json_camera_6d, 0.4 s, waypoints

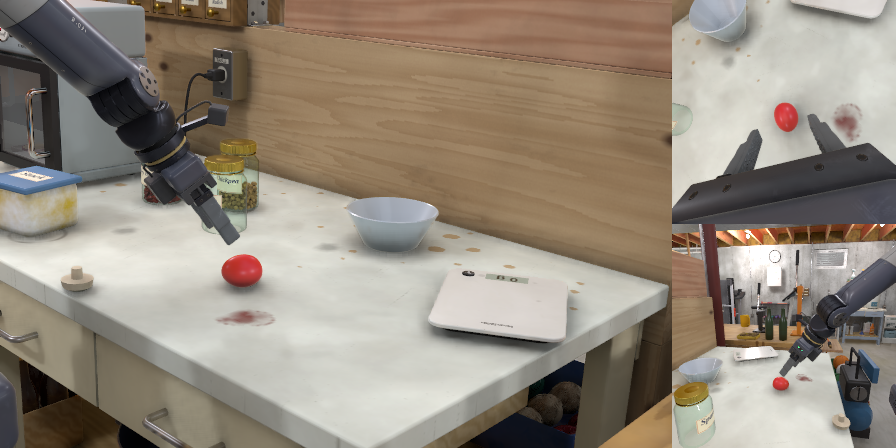R -159 2 1231, 46 74 48, 45 28 -85, 68. Camera 455, 4 -96 -29
{"arm": {"position": [-0.159, 0.002, 1.231], "rotation": [0.764, -0.612, 0.204, 0.448, 0.275, -0.851], "gripper": 0.068}}

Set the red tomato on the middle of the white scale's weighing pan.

{"arm": {"position": [-0.152, 0.022, 1.243], "rotation": [0.746, -0.630, 0.218, 0.469, 0.265, -0.842], "gripper": 0.068}}
